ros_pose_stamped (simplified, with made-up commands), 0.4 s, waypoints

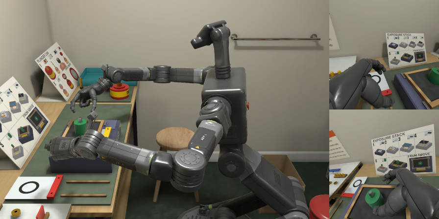R 635 120 198, -10 78 -62, 99 13 0, 71, tips 15 4 124, 24 90 126, 6 90 126, -10 41 65, -22 39 59. L 561 421 189, 30 -63 -72, -95 -22 -20, 70, tips 15 -4 124, 24 -89 125, 6 -89 125, -10 -41 66, -21 -39 60. Base. Camera 1 1318 831, 19 -88 -44, -98 -22 0
right_pose: {position: {x: 0.6352, y: 0.1197, z: 0.1983}, orientation: {x: -0.594, y: -0.675, z: -0.291, w: 0.328}}
right_gripper: {position: 0.0708}
right_thumb: {thumb_x: 0.0151, thumb_y: 0.0039, thumb_z: 0.1245}
right_index: {index_x: 0.0236, index_y: 0.0897, index_z: 0.1259}
right_middle: {middle_x: 0.0060, middle_y: 0.0897, middle_z: 0.1258}
right_ring: {ring_x: -0.0101, ring_y: 0.0409, ring_z: 0.0649}
right_little: {little_x: -0.0217, little_y: 0.0393, little_z: 0.0587}
left_pose: {position: {x: 0.5611, y: 0.4212, z: 0.1886}, orientation: {x: 0.704, y: -0.604, z: 0.342, w: 0.153}}
left_gripper: {position: 0.0698}
left_thumb: {thumb_x: 0.0146, thumb_y: -0.0043, thumb_z: 0.1239}
left_index: {index_x: 0.0236, index_y: -0.0892, index_z: 0.1252}
left_middle: {middle_x: 0.0064, middle_y: -0.0891, middle_z: 0.1251}
left_ring: {ring_x: -0.0102, ring_y: -0.0405, ring_z: 0.0660}
left_little: {little_x: -0.0212, little_y: -0.0394, little_z: 0.0598}
base: {forward: 0.0000, left: 0.0000, turn_left: 0.000}

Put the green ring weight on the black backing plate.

right_pose: {position: {x: 0.6421, y: 0.0646, z: 0.2612}, orientation: {x: -0.597, y: -0.675, z: -0.285, w: 0.327}}
right_thumb: {thumb_x: 0.0152, thumb_y: 0.0040, thumb_z: 0.1245}
right_index: {index_x: 0.0236, index_y: 0.0896, index_z: 0.1259}
right_middle: {middle_x: 0.0060, middle_y: 0.0899, middle_z: 0.1258}
right_ring: {ring_x: -0.0102, ring_y: 0.0408, ring_z: 0.0651}
right_little: {little_x: -0.0214, little_y: 0.0393, little_z: 0.0588}
left_pose: {position: {x: 0.5613, y: 0.4215, z: 0.1884}, orientation: {x: 0.704, y: -0.603, z: 0.342, w: 0.153}}
left_gripper: {position: 0.0693}
left_thumb: {thumb_x: 0.0147, thumb_y: -0.0049, thumb_z: 0.1238}
left_index: {index_x: 0.0236, index_y: -0.0888, index_z: 0.1251}
left_middle: {middle_x: 0.0064, middle_y: -0.0887, middle_z: 0.1250}
left_ring: {ring_x: -0.0103, ring_y: -0.0403, ring_z: 0.0653}
left_little: {little_x: -0.0217, little_y: -0.0392, little_z: 0.0591}
